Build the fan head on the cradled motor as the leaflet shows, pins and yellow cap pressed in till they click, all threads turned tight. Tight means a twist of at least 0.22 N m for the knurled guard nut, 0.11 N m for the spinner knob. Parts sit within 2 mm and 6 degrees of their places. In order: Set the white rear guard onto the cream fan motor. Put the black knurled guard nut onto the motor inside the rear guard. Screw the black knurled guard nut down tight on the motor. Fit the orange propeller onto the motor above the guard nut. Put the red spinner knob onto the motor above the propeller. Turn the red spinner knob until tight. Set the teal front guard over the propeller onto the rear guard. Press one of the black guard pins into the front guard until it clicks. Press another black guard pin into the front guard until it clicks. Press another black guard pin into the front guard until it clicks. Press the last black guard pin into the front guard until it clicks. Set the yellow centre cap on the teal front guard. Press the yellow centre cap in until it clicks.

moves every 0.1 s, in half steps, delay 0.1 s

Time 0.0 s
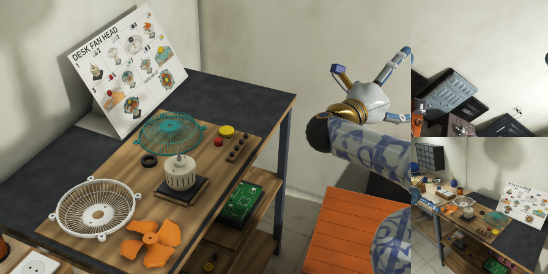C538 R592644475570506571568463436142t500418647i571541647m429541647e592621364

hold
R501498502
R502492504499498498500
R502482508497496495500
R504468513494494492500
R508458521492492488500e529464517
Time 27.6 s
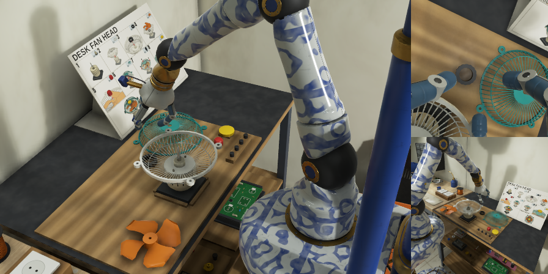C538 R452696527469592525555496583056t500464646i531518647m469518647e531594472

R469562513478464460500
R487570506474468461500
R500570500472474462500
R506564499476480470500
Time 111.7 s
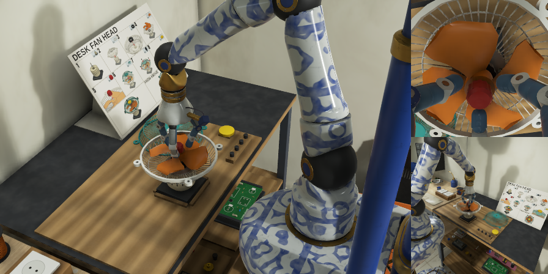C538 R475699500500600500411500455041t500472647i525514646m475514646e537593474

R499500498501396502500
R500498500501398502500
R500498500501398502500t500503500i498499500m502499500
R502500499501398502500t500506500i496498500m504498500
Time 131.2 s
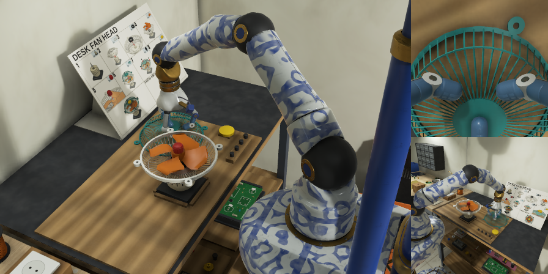C538 R470726553506600495401505487039t500472633i523513632m475514633e521629508

R501500497496500497500
R501496497i502501500
R500492500
R500486500
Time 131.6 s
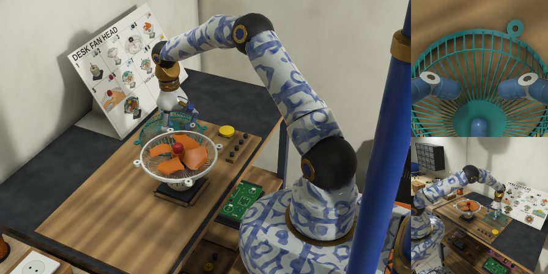C538 R470726553507600494401506486044t500471633i525514632m473515633e521629508

R500484500
R500488500m501500500
hold
Rm501499500
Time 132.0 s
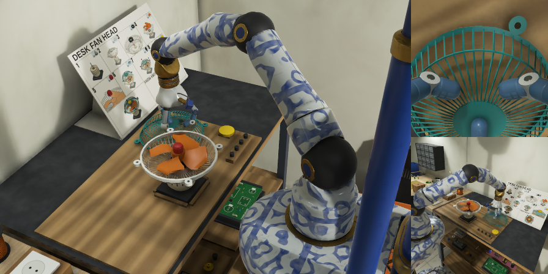C538 R470723553507600494401506487044t500470633i526514632m473515633e521628508

Rm501499499
Rm501499499
hold
Rm501499499
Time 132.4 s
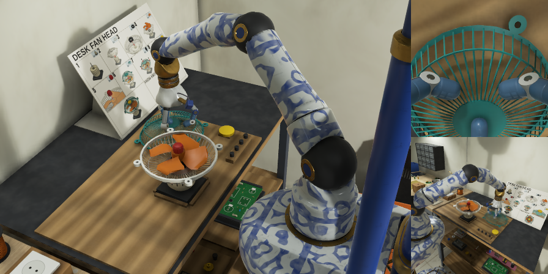C538 R470723553507600494401506486043t500470633i526514632m474515633e521628508

R500492500
R501476502
R500458509m501500500
R496438520
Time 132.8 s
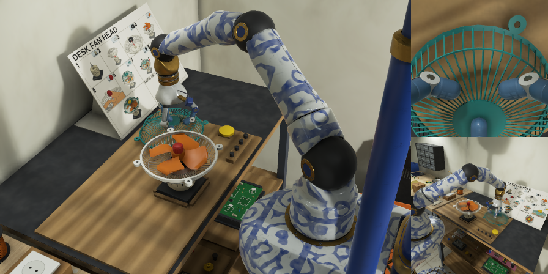C538 R470720553507600494401506487043t500470633i526514632m474515632e521627508

R496424520
R501416497501500502500
R505410473m501500499
R506408459503502501500
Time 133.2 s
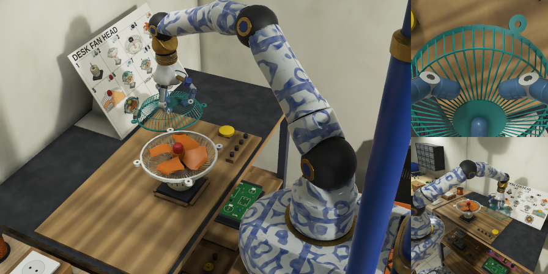C538 R470704554506600494401505487043t500470633i526514632m474515633e523623505

R507416452503502501500
R509424442504502503500
R513436431
R515454417501500502500
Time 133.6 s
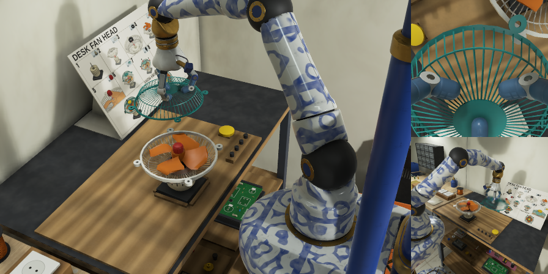C538 R472687543504600497401504488043t500470633i526514632m475515632e528609495

R515476408501502502500
R515492403501502502500
R516500403501502502500m500499500
R516506403501500502500
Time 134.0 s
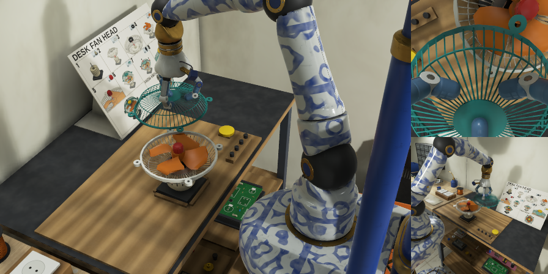C538 R475683524502600499401502489043t500470633i526514632m475515632e534597481

R515510401501500502500
R516512403501502502500
R515516408
R514524420
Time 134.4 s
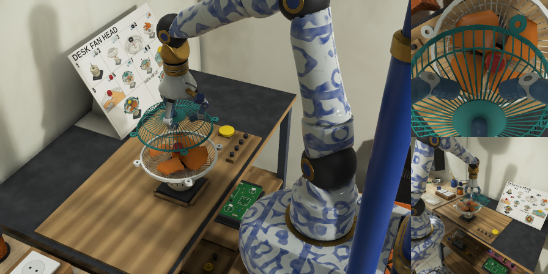C538 R477685504500600501400500490043t500470633i526514632m474514633e540590466

R511532441
R505536469
R502532490
R500518500
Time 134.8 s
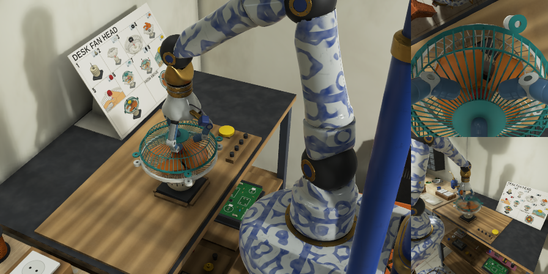C538 R479692493501600500400501490043t500470633i526514632m474514633e541588460

R500504500m501500499
hold
hold
Rm500501500
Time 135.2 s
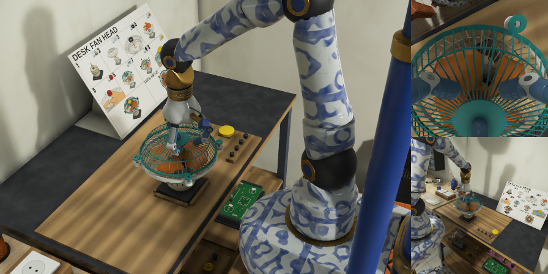C538 R479694493500600500400500490043t500470633i526514632m475514632e540589462

R500502500
R500504500
R500506500499500498500
R500508500
R500510500
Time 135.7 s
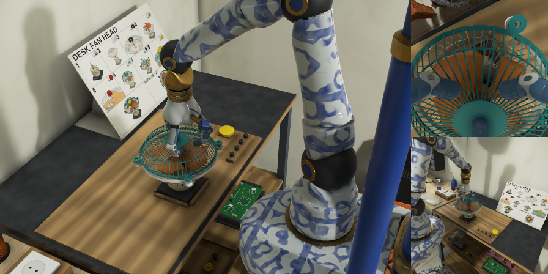C538 R479695493501600500400501490043t500470633i526514632m475515633e540589462

R500510500
R500510500m500499499
R500510500
hold
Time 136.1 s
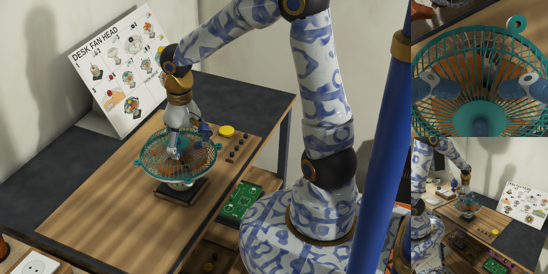C538 R479697493501600500400501490043t500470632i526514632m475515632e539590464

R500498500m500499500
hold
hold
hold
Rm501500500
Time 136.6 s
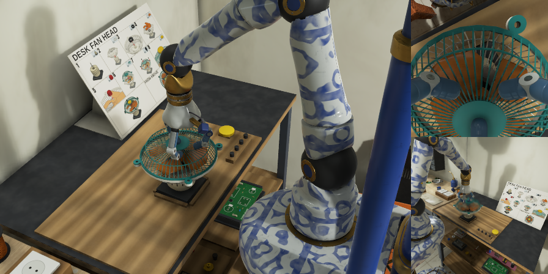C538 R479697493501600500400501490043t500470632i526515632m474514632e539590464

hold
R501498502499500498500
R501498502494500496500
R500496500491500496500t500499500i501501500m499501500
R502496499491500496500m498501500
R503496496494500496500t500497501i503502501m497502501
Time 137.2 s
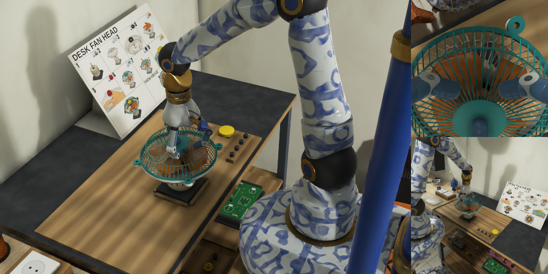C538 R479697493503600496401503490044t500470632i526515632m474515633e538590466

R504496496m497502501
R503494496t500497502i503502503m496502503
R503492496m497502503
R503492496t500497503i503502504m496502504
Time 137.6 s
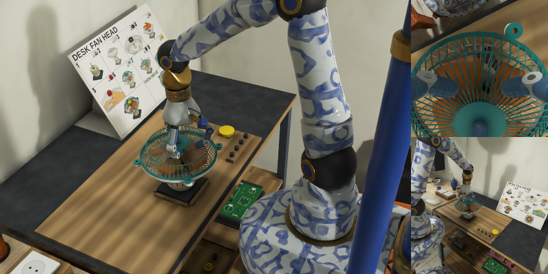C538 R480696492505600493401504490051t500467634i529516634m470517635e538590466

R503494496t500498502m497501504
R503494496t500497504i503501504m497502505
R503494496m499500502
R503494496t500497504i502501504m500500502
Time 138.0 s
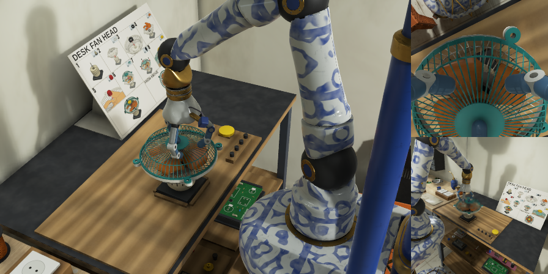C538 R480694491505600493401504490059t500464637i532519638m466520640e539590464

R503496496t500497504i502502504m500500502
R501494497
R500494500
R498492501t500499500
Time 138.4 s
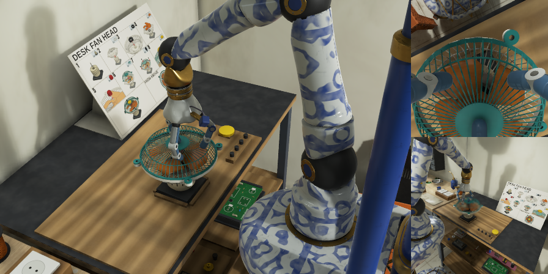C538 R481693491505600493401504490065t500460642i535520643m464520643e539589463

R499488503t500499500
R499478503
R500468500
R500468500
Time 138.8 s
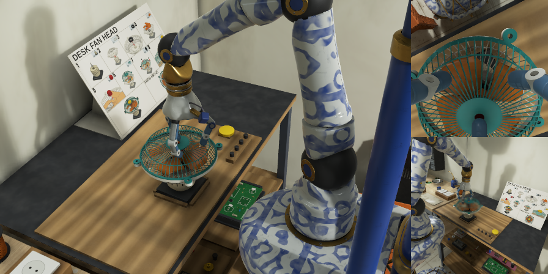C538 R480690491505600493401504490065t500459643i535521643m465520643e540589462

R500480500
hold
hold
hold
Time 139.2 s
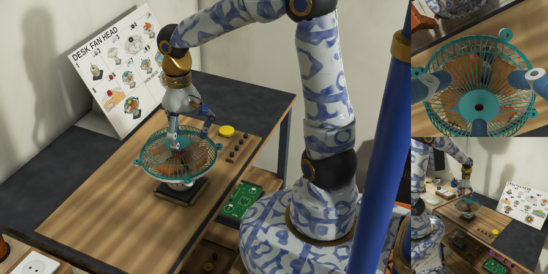C538 R480686491505600493401504490066t500459643i535521643m465520643e541588460

Rt500499501i501500501m499501501
Rt500491504i508504503m492505503
Rt500476507i520511506m480512506
Rt500469504i530517503m470517503
Rt500470500i527516500m473516500
Rm483510498
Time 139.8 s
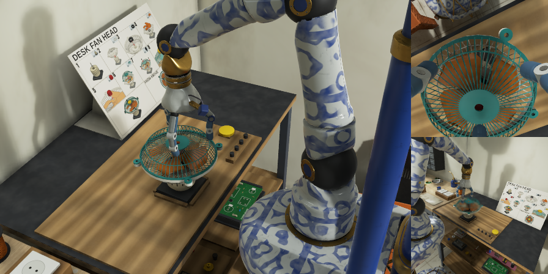C538 R480686491505600493401504490109t500437649i554531649m446531649e541588460

Rt500491498
Rt500497499
hold
R502500504t500509500i497498500m504498500
